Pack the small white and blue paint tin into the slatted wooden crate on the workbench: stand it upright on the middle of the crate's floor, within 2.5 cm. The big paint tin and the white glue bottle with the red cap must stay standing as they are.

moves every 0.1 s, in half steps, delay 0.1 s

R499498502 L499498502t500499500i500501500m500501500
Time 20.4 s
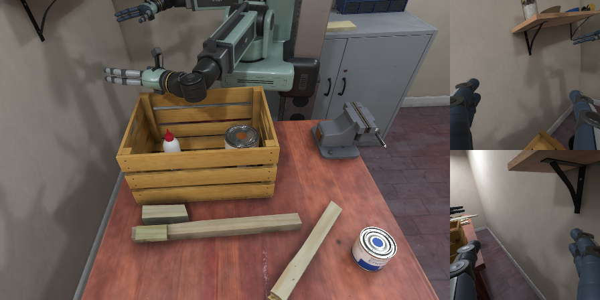C543 R394591558446507416416505554126t500425646i512574647m488574647e452585606 L429592435417507555554529579126t500575645i512426647m488426647e489586426

L498498493500496500500t500488500i500512500m500512500
L497498480502488501500t500488500i500512500m500512500
L496496458506476502500t500490500i500510500m500510500
L495494439507466505500t500499500i500501500m500501500
R500500500 L496492422509458505500t500490502i500507502m500507502
L498490412510452508500t500500499i500502500m500502500
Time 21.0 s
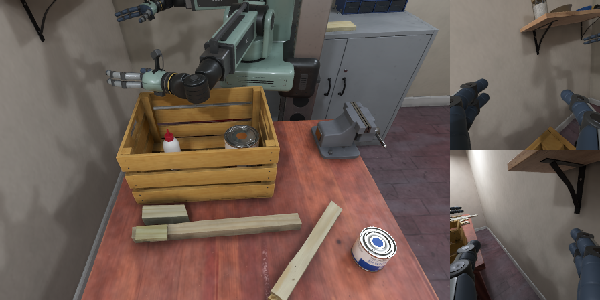C543 R394591559446507416416505554126t500425646i512574647m488574647e452585606 L428592430411505546545528585107t500563646i512439647m488439647e491587425

L504490406511450506500t500499499i500501499m500501499
L509490403510450508500t500496500i500504500m500504500
L516488402510452508500t500483501i500513501m500513501
L518488402510452508500t500502500i500499500m500499500
L525488401510452508500t500507499
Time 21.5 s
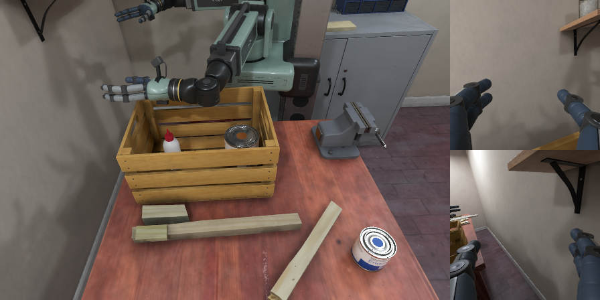C543 R394591558446507416416505554126t500425646i512574647m488574647e452585606 L429590409401498514513523597091t500554647i512446648m488446648e496589425

L530488400512450509500
L536488400512450509500i500496499m500496499
L542488400512450509500
L549488401512452509500
L555490401512452509500
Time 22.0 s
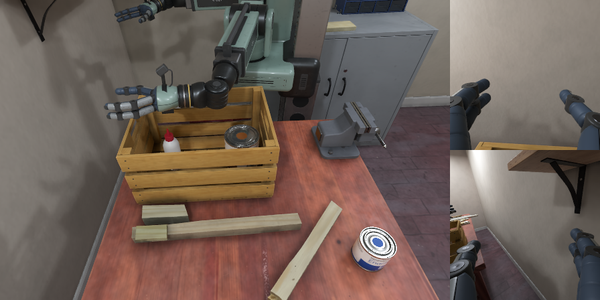C543 R394591558446507416416505554126t500425646i512574647m488574647e452585606 L436588387403493479478514596103t500560646i512441647m488441647e501590425

L559492402512452509500
L564492404511452510500
L568494405511452510500
L573496409513452511500
L579498411514452509500
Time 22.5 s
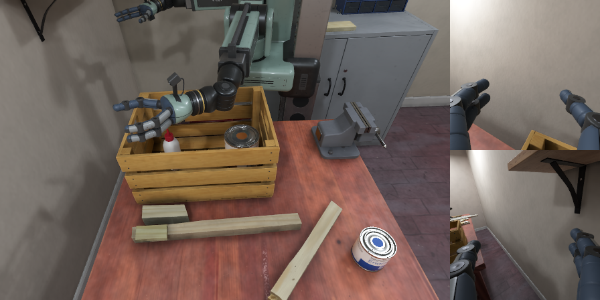C543 R394591558446507416416505554126t500425646i512574647m488574647e452585606 L448586366416490447446504584103t500561646i512440647m488440647e504590423

L584500415514452509500
L587502419514452509500
L588506421516452510500
L593508425516452510500
L595512430517452511500
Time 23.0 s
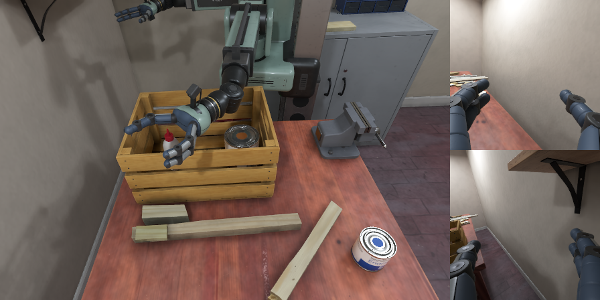C543 R394591558446507416416505554126t500425646i512574647m488574647e452585606 L466587347439491421421492561103t500561646i512440647m488440647e507590420

L598514435517452511500
L598518440518454509500
L599520444518454509500
L602522447518454509500
L602526454520454509500
